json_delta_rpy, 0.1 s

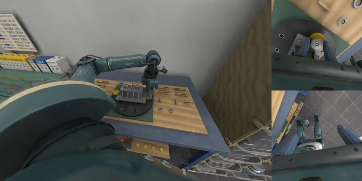R 303 -180 344, 0 0 -100, 0 -100 0, 110. L 408 320 88, -1 0 -100, -50 -86 1, 38. Base. Head 49 40. Camera 85 64 449, 50 58 -64, 76 -65 0

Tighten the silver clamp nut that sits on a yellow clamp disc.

{"left": {"rotation": {"roll": 0.2, "pitch": -0.2, "yaw": 6.2}, "grip": 0.41}}
